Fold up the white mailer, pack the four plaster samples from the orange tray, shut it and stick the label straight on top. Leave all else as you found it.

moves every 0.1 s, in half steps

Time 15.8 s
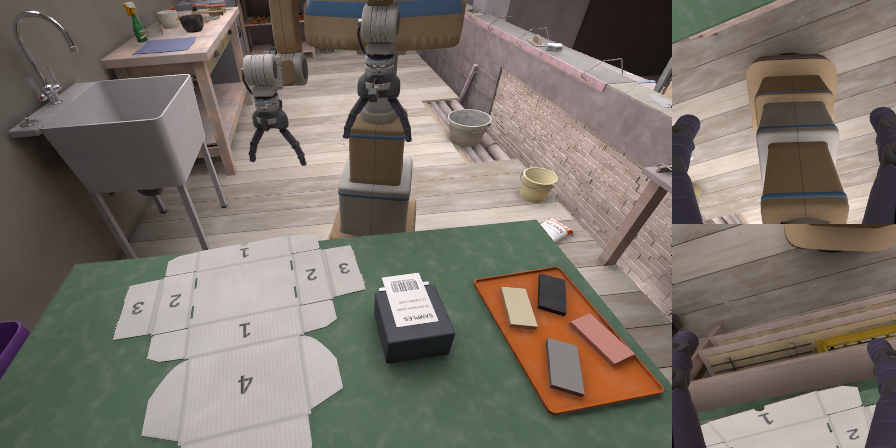C541 R454620458500600500598500480126t500426646i500574647e462581522 L521595440500600500402500520126t500575646i500426647e568503441

R499498502 L498498501
B501497501
B504491504
R495500503 L497498503 B509483508
B514474512
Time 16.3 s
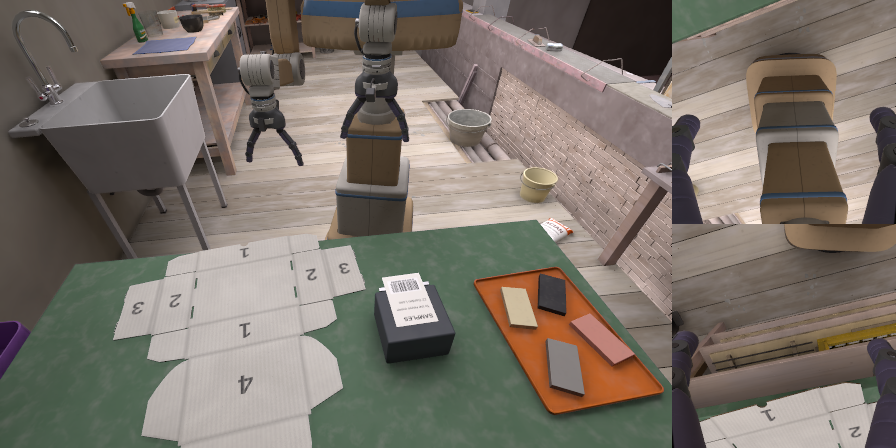C541 R451619456499600500598501481126t500426646i500574647e458581521 L518595439499600500402499519126t500575646i500426647e565503441

B518465515
B521458518
B524452522
B527447525
B530442526
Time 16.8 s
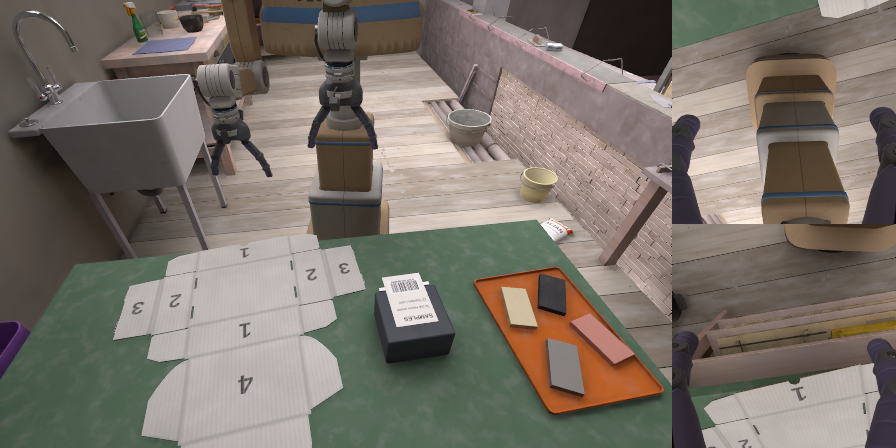C541 R430620442500600500599500489126t500426646i500574647e435581509 L498595431500600500401500511126t500575646i500426647e548502436

B532440527
B533437528
B534435529
B533437528
B532439528
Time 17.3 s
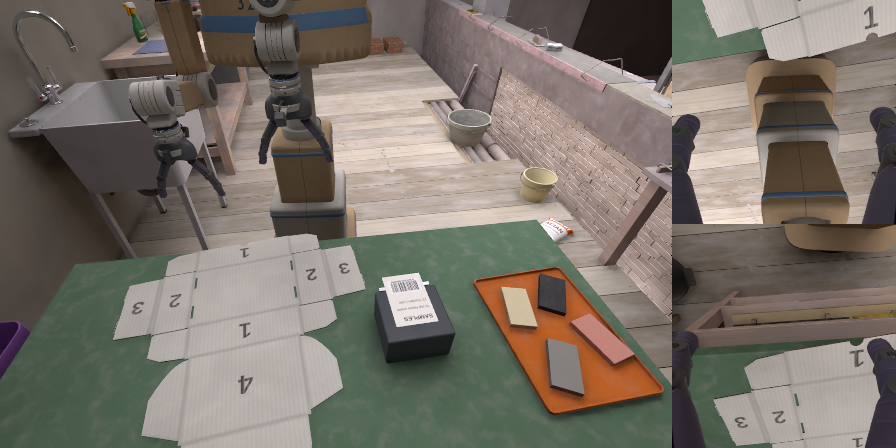C541 R403620420500600501600500499126t500426646i500574647e402581488 L472596416500600501400500501126t500575646i500426647e522502427

B530442527
B528446525
B525451522
B522457519
B517465515
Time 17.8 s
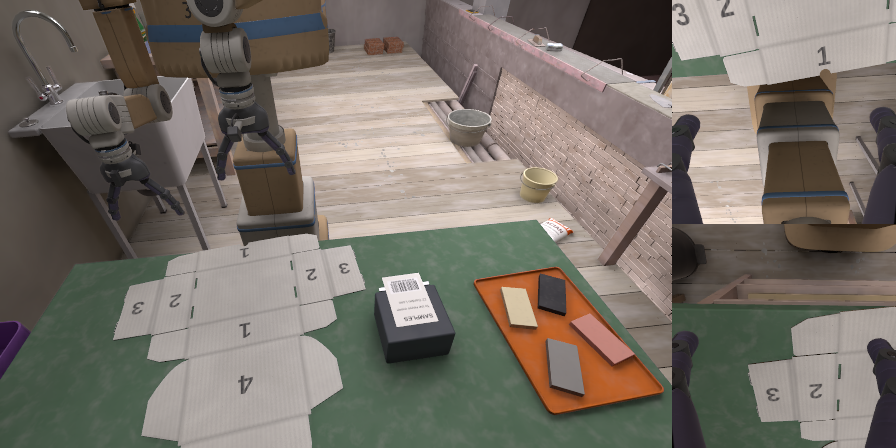C541 R384620403500600500600500507126t500426646i500574647e376581469 L453596403500600500400500493126t500575646i500426647e501502418

B513473512
B509482508
B505491504
hold
hold
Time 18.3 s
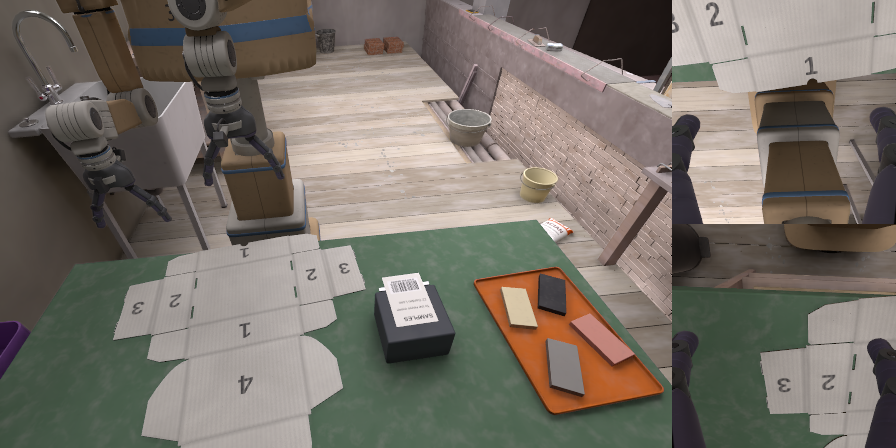C541 R380620398500600500600500509126t500426646i500574647e369581462 L449595400500600500400500491126t500575646i500426647e495502414

hold
hold
hold
R500498500
R500496492496504501500
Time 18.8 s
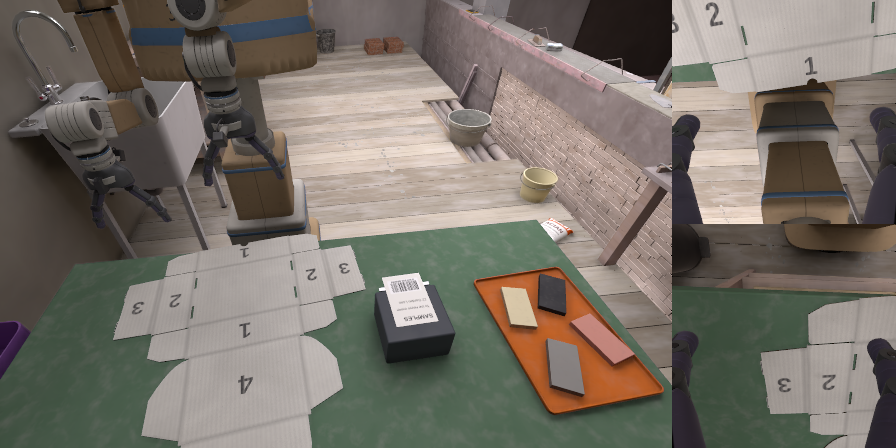C541 R380620398500600500600500509126t500426646i500574647e369581462 L449595400500600500400500491126t500575646i500426647e495502415

R501496475487512502500
R500494458479520502500
R500492439470528501500
R500488425465536498500
R504484413459540492500
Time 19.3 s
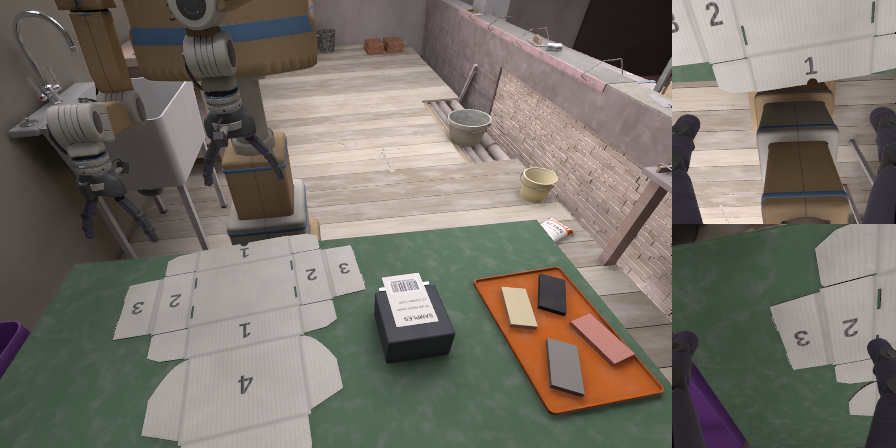C541 R380619382497597478599500485126t500426646i500574647e363580459 L449595400500600500400500491126t500575646i500426647e495502415

R507476402450544485500
R510468399446546477500
R514460400445546468500e450486472
R519456403446542458500e444482470
R525452411449538447500e442478470
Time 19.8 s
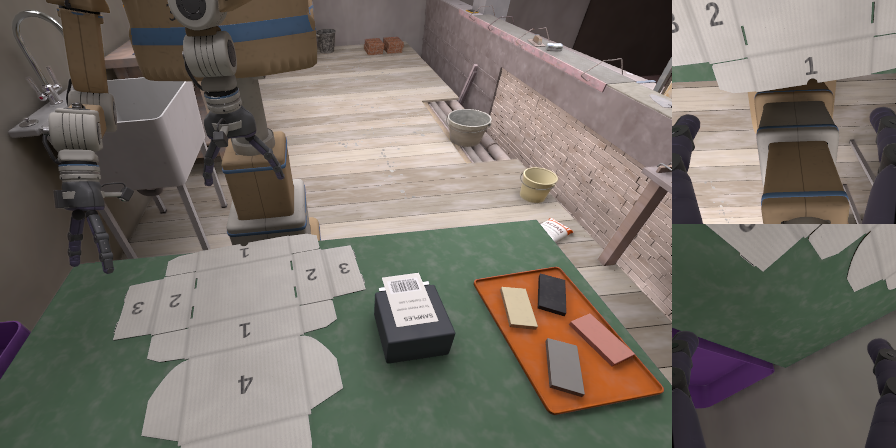C541 R383610354503577437581461456126t500426646i500574647e351577451 L449595400500600500400500491126t500575646i500426647e495502415

R528450423454530438500e444476472
R529452440462522434500e442474476
R529456452469516430500e442470476
R527460466478510428500e444468479
R523464480486504429500e445466481
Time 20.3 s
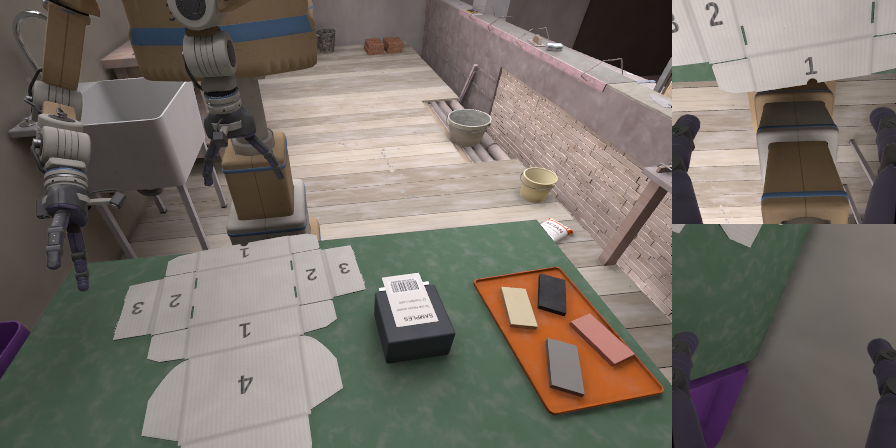C541 R390598340527548417534414461126t500426646i500574647e336570445 L449595400500600500400500491126t500575646i500426647e495502415

R517470493494498431500e448466484
R512476502500494437500e454466486
R506482508506492445500e462468488
R503484511510492453500e467470490
R500490515512492462500e473476492
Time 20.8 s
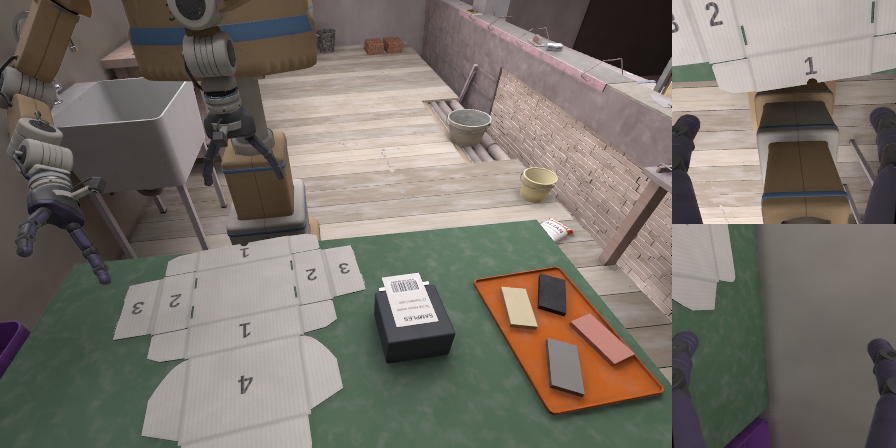C541 R393593341551532420490410458126t500426646i500574647e325562442 L449595400500600500400500491126t500575646i500426647e495502415

R500492515511494470500e479482494
R499494510508496480500e487486494
R500494506504498489500
hold
hold
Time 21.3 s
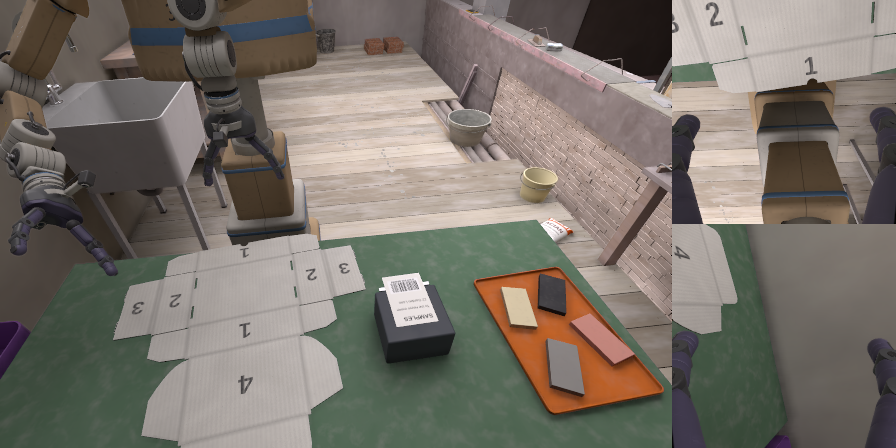C541 R392593342557528423479414453126t500426646i500574647e321559442 L449595400500600500400500491126t500575646i500426647e495502415

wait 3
R503494505
hold
R503494505
hold
hold
R504496501506498494500t500504500i500495500 L512500495497480503500t500496500i500505500
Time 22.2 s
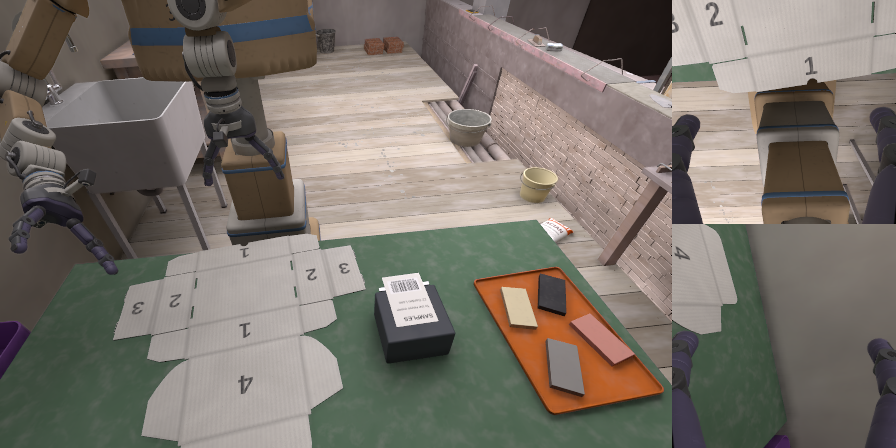C541 R393592343557528423479414453126t500426646i500574647e321559442 L449595400500600500400500491126t500575646i500426647e495502415

R504498499514498490500t500512500i500488500 L521502486492458506500t500488500i500512500
R507498498519498485500t500512500i500489500 L532504478489438509500t500488500i500512500
R507496498522498482500t500510500i500489500 L537504474488424511500t500490500i500511500
R506496500525498480500t500507500i500489500 L538504472490420514500t500493500i500511500
R504498499525500480500t500505500i500489500 L536504471490420518500t500495500i500511500
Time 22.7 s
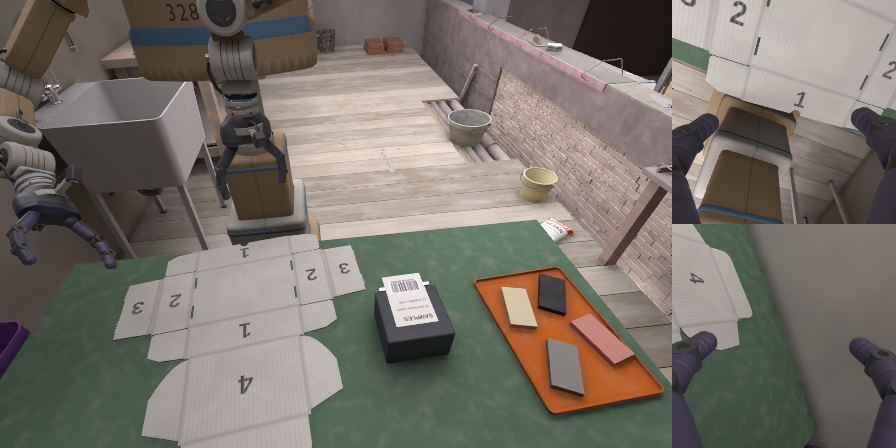C541 R394593342563533429469427439100t500441647i500557647e321558439 L456597394494599490421490440100t500559646i500443647e507507414

R506498500527500481500t500505500i500489500 L538504472490418520500t500495500i500511500
R506498500527500481500t500506500i500489500 L540502472492418520500t500494500i500511500
R506496500527500481500t500507500i500489500 L538500472493420523500t500493500i500511500
R504496501526500483500t500508500i500489500 L538498472494420525500t500492500i500511500
R504494501528500484500t500508500i500489500 L538498472495420530500t500492500i500512500
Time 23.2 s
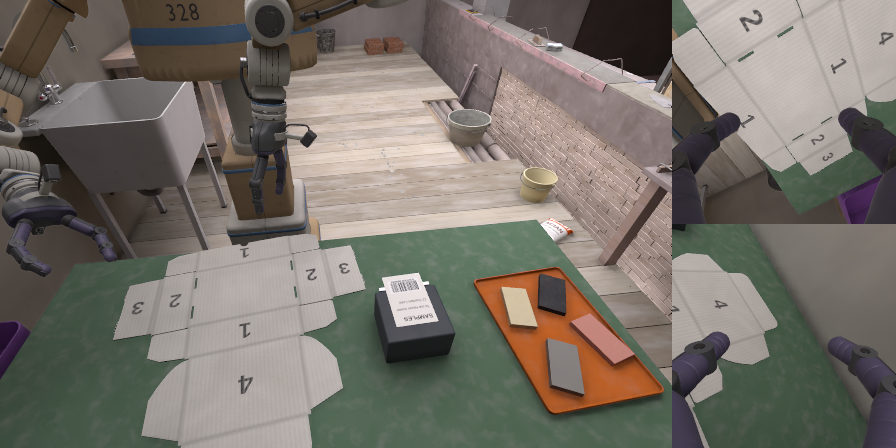C541 R395593341568537437458450424073t500451647i500541647e323556436 L465598385487596476485474404073t500549646i500460647e522513417

R503496503528500484500t500508500i500490500 L538498472497422530500t500492500i500512500
R504496501528500484500t500508500i500495500 L540496472498424533500t500492500i500512500
R504496501527502485500t500508500i500496500 L539494474498426535500t500492500i500506500e553522527
R503494503529502486500t500503499i500498499 L539494474499426537500t500489500i500506500e552520528
R503494505529502486500t500507499i500485497 L539494474501426538500t500488500
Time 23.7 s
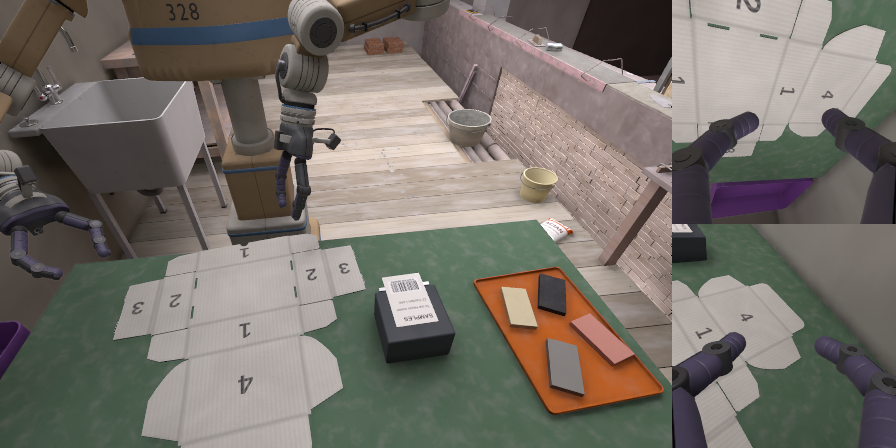C541 R396593341574542447452478415052t500463646i500531647e325554431 L475597377480591463557480420046t500536647i500473647e537519423

R501496502529502488500t500505500i500499500 L539492474502428540500t500495499i500502499
R499494502529502488500t500505500 L539490474504428543500t500492498i500514496
R501494504529502488500 L541490475504428547500t500495500i500501500
R501494504529502488500 L539490476504430547500t500492498i500510497
R501494504531502488500 L538490478506434548500t500499501i500494502
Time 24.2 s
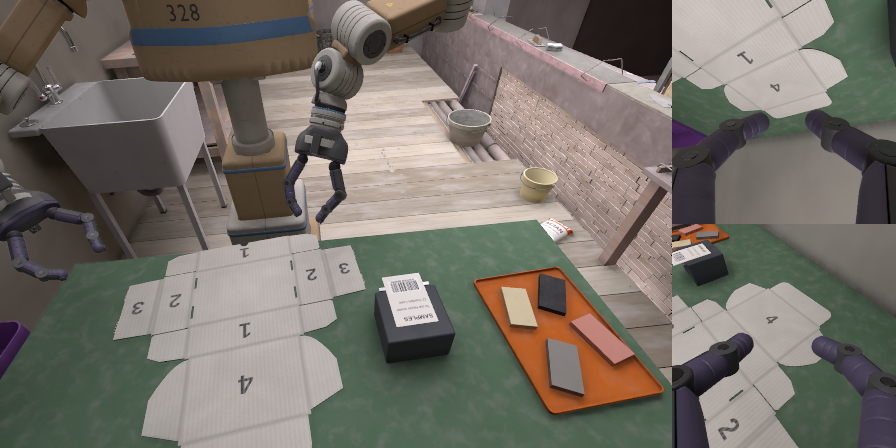C541 R396592342578546457449506414045t500468646i500530647e328550425 L485595369473583451595514472025t500524645i500481645e549526433

R498494506530504490500 L541488477508434550500
R498494506532504491500 L541486475508434555500i500493502
R498494506532504491500 L541486477508436555500e530514538
R496492505532504491500 L540486479510438557500
R496492505530504492500 L540484479510442557500
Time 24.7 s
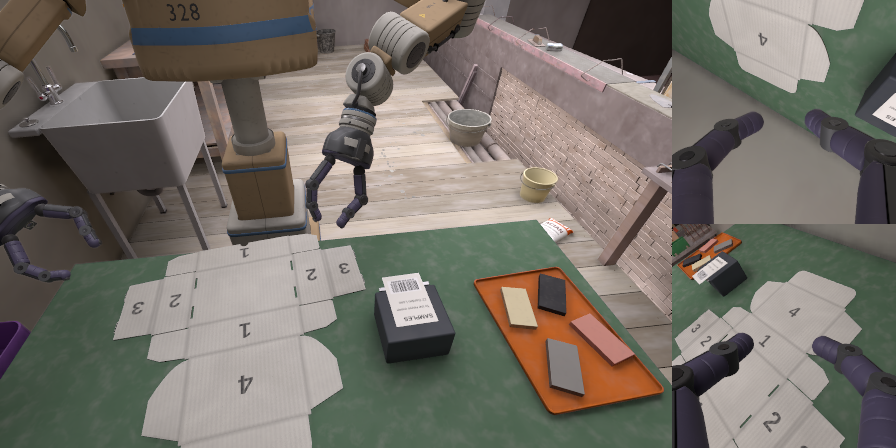C541 R395592343581549468448535422045t500468646i500530647e332545419 L495592362468573440576558529031t500524646i500476647e557531443

R496492505525502493500 L534486483508452549500
R496492505520502496500 L529488488507462540500
L514492496504478522500
R500496506504500501500
hold
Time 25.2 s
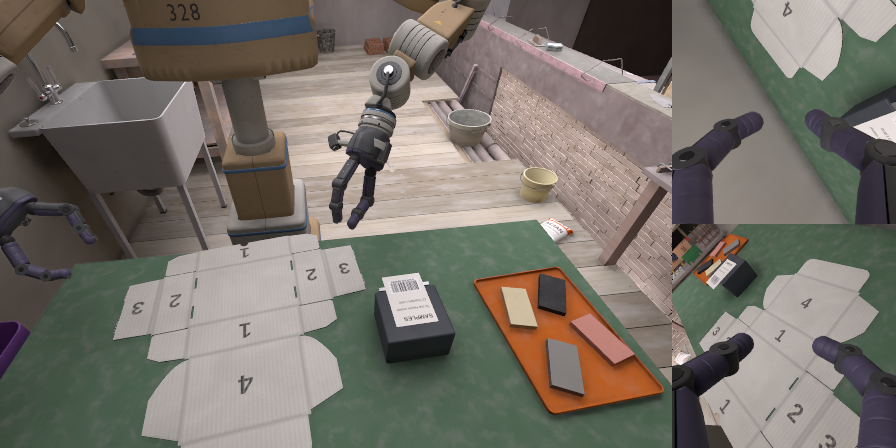C541 R395591343582551474448547429045t500468646i500530647e335540414 L501590359465567434546573550031t500524646i500476647e560533448

R500496506500500500500 L499496502500502500500
hold
hold
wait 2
R498498506 L499496504
R498498508 L498494506
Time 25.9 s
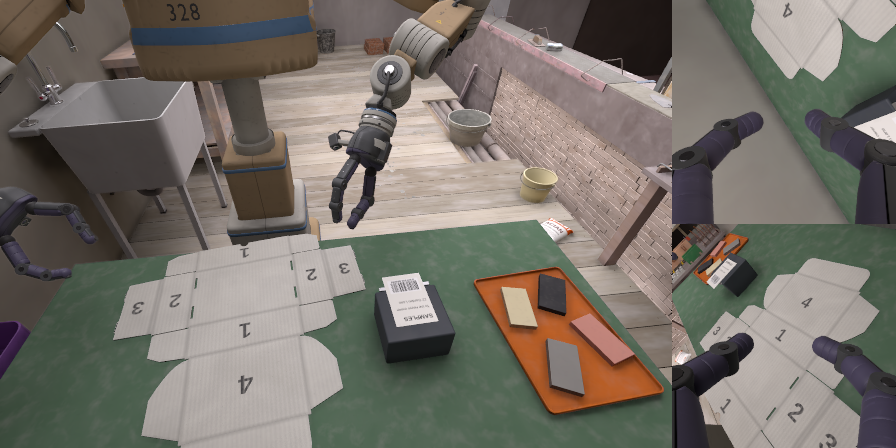C541 R394591343582551474448548429045t500468646i500530647e335540414 L501590359465567435547573550031t500524646i500476647e560533448

hold
hold
hold
L499498502
R501502504e504502495 L498504501e495512496
R501512504e508512494 L499514502e494530498
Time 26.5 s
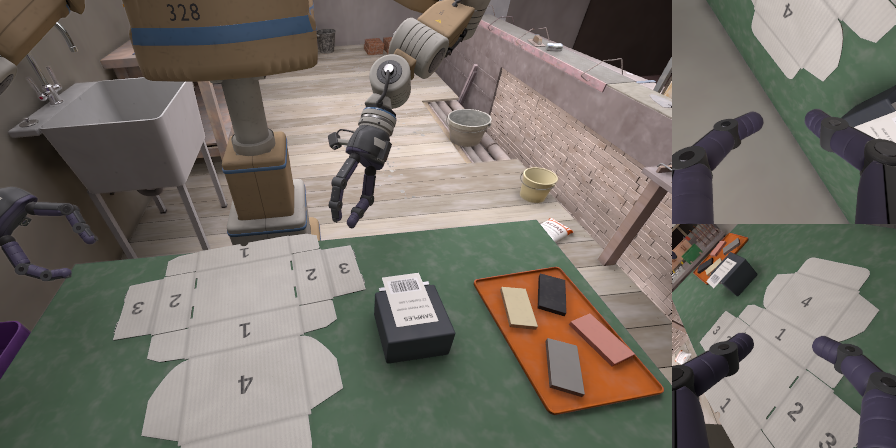C541 R394592343582551474448548429045t500468646i500530647e335540414 L501590359465567435547573550031t500524646i500476647e560534449

R500524506e510526495 L499526504e493546502
R502534507e512534493 L499534504e493556502
R501542504e515538492 L499544502e491560501
R501550504e518540489 L501550502e491564501
R501546504e515540492 L501548502e492560500
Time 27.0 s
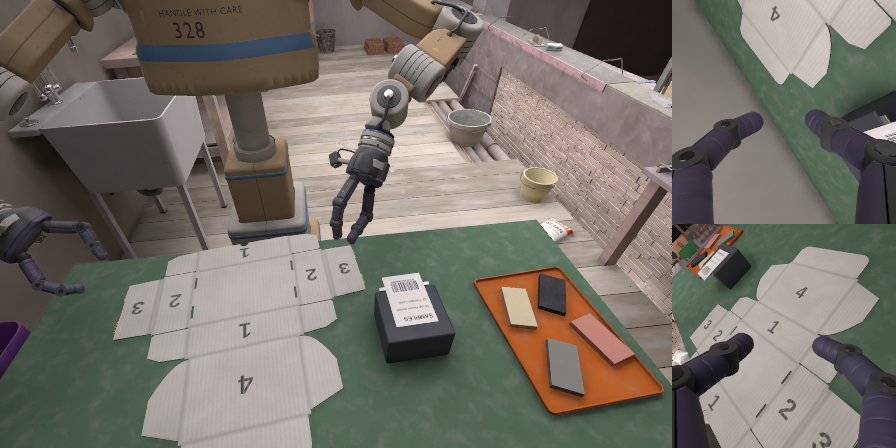C541 R394602343582551474448548429045t500468646i500530647e337550414 L501601359465567435547573550031t500524646i500476647e559548450

R501540504e511538493 L499542502e494556500
R502538507e508538494 L499538502e494552498
R500536506e506538495 L499538504e494550498
R500534506e506538495 L499534502e495546496
R501538504e506538494 L499538504e495550496
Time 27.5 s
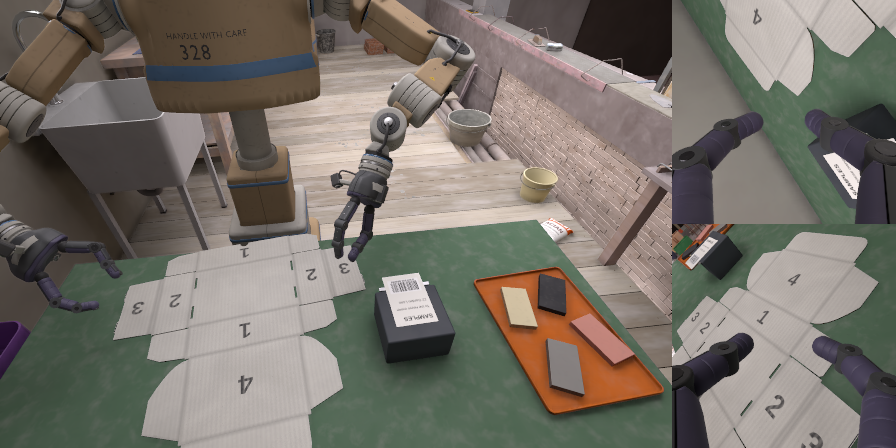C541 R394614343582551474448548429045t500468646i500530647e338561413 L501612359465567435547573550031t500524646i500476647e558561451

R503540505e508540494 L499540502e494552498
R501538504e506540495 L499540502e494552498
R500538506e506542495 L499540502e495552496
R500536506e504542495 L499540504e495550496
R500538506e504542495 L499538502e495550496
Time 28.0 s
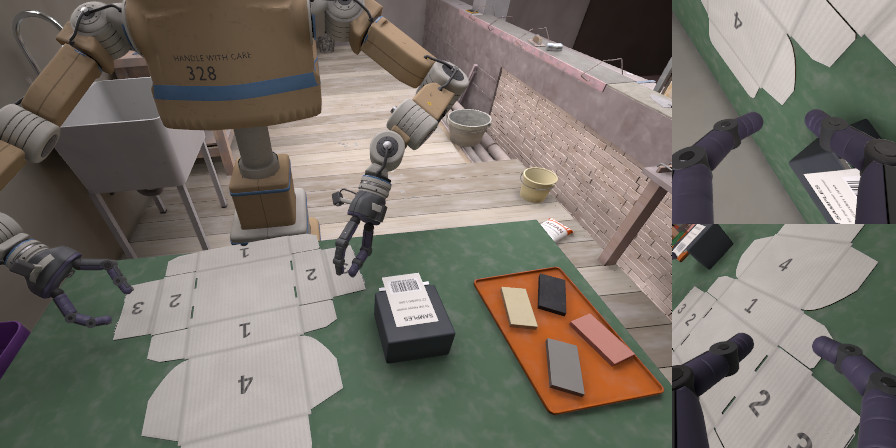C541 R394625343582551474448548429045t500468646i500530647e338573413 L501623359465567435547573550031t500524646i500476647e558574451

R501538504e504540495 L499538502e494552498
R501538504e503542497 L499538502e494552498
R501536504e503542497 L499538502e495550496
R500540506e506544495 L499540502e494554498
R500536506e506542495 L499536502e492552498
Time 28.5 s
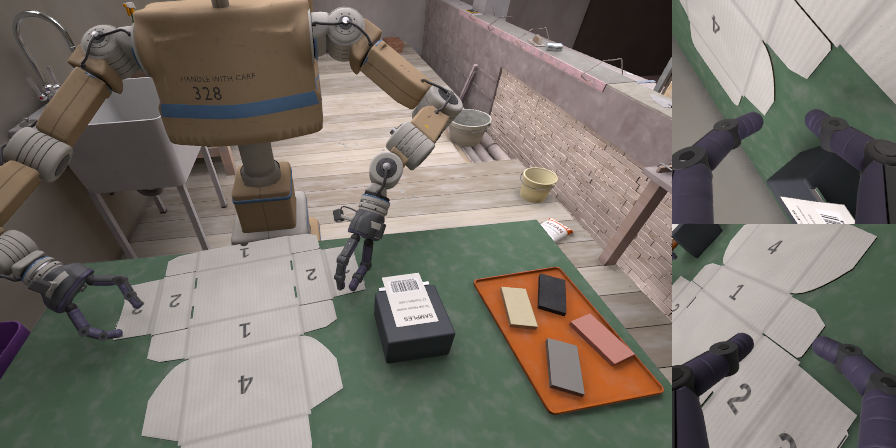C541 R394636343582551474448548429045t500468646i500530647e338585413 L501635359465567435547573550031t500524646i500476647e557588451

R500528506e501540498 L499528502e495548496
R501516504e498536499 L501520502e495540494
Le495526496
R501498504 L499498502
hold
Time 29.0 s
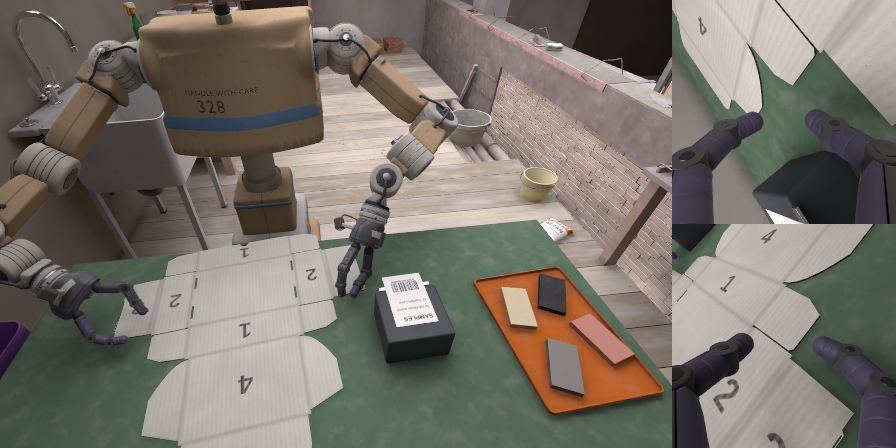C541 R394640343582551474448547429045t500468646i500530647e337593414 L501639359465567435547573550031t500524646i500476647e556596451

hold
hold
R498510508 L496512507500498500500
R495522511 L495526511502498501500
R495526515498500499500 L494530513
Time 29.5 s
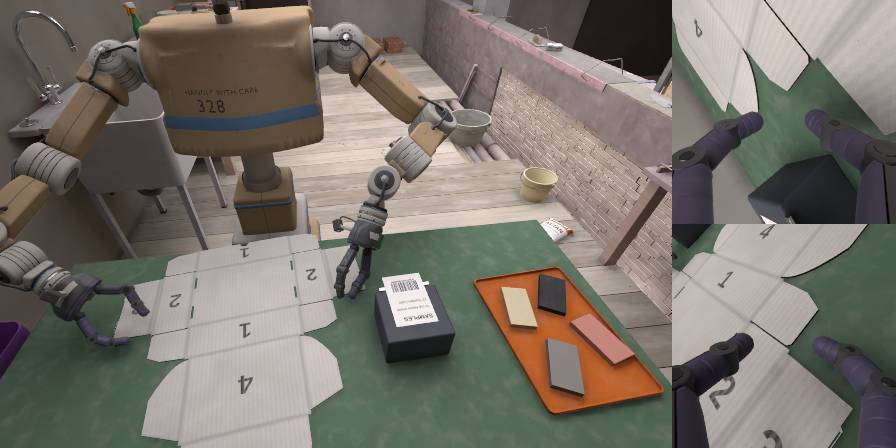C541 R394643344582551474448548429045t500468646i500530647e338593414 L500642360465567435546573551031t500524646i500476647e556597452

R497522518 L496524513
R498516520 L497516518
R497506522 L498508520500502500500
R496502534502502501500i500501500e474530536 L497502524500512500500t500502500
R492502546502504501500i500502500 L494500525500526500500
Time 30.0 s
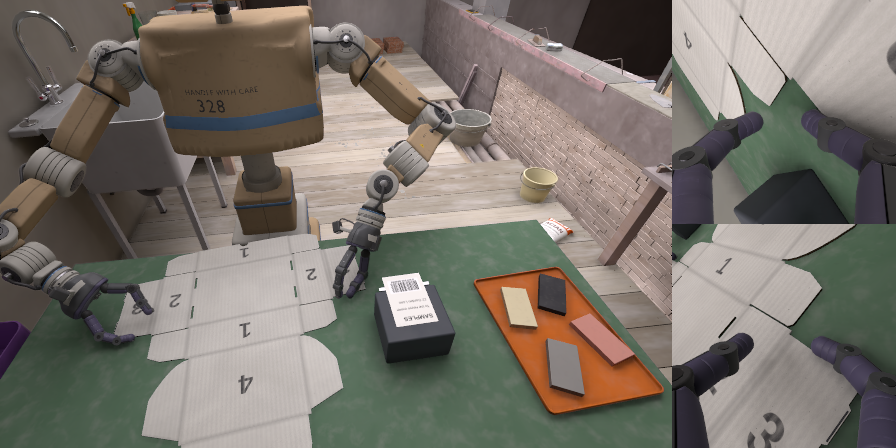C541 R393646348582550473448547429044t500468646i500529647e334599420 L499646364463567436548573549029t500521645i500476647e557598455

R490502566502506501500 L491500535500544500500t500504501
R487502584500506500500i500503500 L491500543500556500500t500505501
R485500596500506500500 L490500551500562500500
R484500593502506499500i500504500 L490500551502562501500t500506502
R488500574502506499500i500504501 L493500542502550501500
